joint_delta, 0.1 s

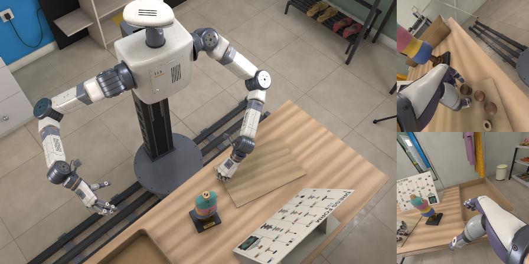R joints -45 48 47 112 106 -52 9, 381 -433 286, 20 74 -64, 97 -26 0, 96, tips 15 -12 123, 21 106 124, 4 106 125, -13 107 122, -28 104 102. L joints 38 37 -70 88 76 -46 -46, 459 84 35, 0 0 -100, -14 99 0, 28, tips 15 -17 124, 15 -76 125, 6 -43 74, -10 -40 66, -21 -39 60. Torso joints 761. Base. Camera 1061 -454 1673, -45 29 -84, 55 84 0

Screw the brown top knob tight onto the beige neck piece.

Rt500500500 L500500500501499500501495t500494500i500506500m500500500r500500499l500500500 B500500500
